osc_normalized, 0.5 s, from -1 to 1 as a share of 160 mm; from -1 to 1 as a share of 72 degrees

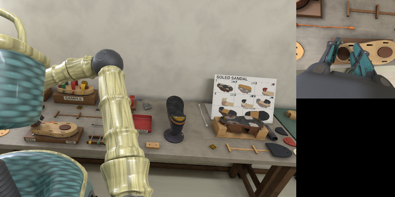R 685 289 105, 38 -14 -91, -33 -94 0, 38. Base. Camera -153 -215 787, 84 -9 -53, -6 -100 7

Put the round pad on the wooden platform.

[0.003, -0.002, -0.075, 0.000, 0.000, 0.000, 1.00, 0.000, 0.000, 0.000]
